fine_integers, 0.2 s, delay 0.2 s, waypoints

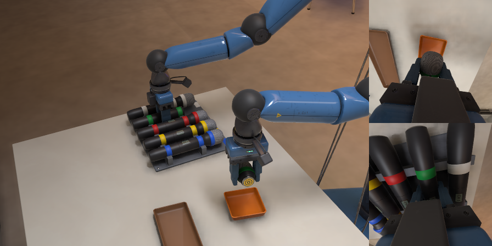R 618 -430 29, 0 0 -100, -16 -99 0, 39. L 621 18 118, 0 0 -100, -93 36 0, 48. Base. Camera 1148 652 916, -39 -70 -60, -85 52 -5
61795,-42952,2868,-31306,2482,48,3857,62116,1757,11850,17736,-25919,-39,4789,0,0,0

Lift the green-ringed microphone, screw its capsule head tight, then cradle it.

61795,-42952,4368,-31314,2493,-8,2872,62046,1769,11806,17853,-25849,-22,3796,5,18,-9
